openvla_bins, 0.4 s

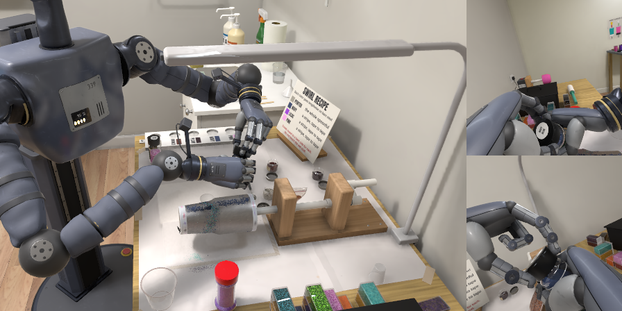R 36 26 1029, 50 2 86, 86 12 -50, 0, tips 18 43 120, 21 58 123, 5 46 121, -12 54 122, -28 55 109. L 21 -15 985, -28 96 4, -46 -17 87, 35, tips 16 -21 124, 24 -70 125, 6 -72 125, -10 -41 57, -22 -41 52. Base. Camera 811, 3 -83 -56

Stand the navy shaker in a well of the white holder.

128 128 128 128 128 128 98 126 110 132 128 143 130 128 143 131 128 138 128 128 143 128 128 128 128 128 128 128 53 128 128 128 128 128 128 128 128 128 128 128 128 128 128 128 128 128 128
